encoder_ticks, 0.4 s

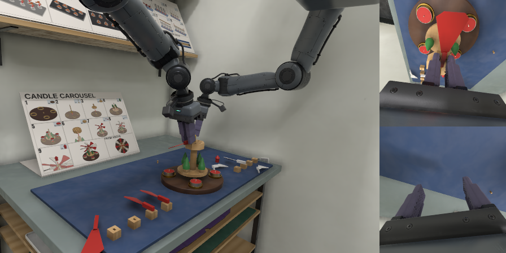R joints 12 3 4 73 -34 -75 -6, 518 -234 970, 14 10 -98, -57 82 0, 74. L joints 50 32 -92 100 -52 -27 53, 345 39 1013, 1 -32 -95, 100 2 0, 15. Torso joints 718. Base. Camera -136 644 1203, 61 -77 -19, -77 -63 7
2188,2084,2098,2877,1657,1194,1982,74,2617,2411,1005,3182,1457,1744,2650,15,718,0,0,2048

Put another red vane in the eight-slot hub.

2188,2084,2098,2877,1657,1194,1982,74,2638,2427,1011,3221,1419,1752,2655,22,718,0,0,2048
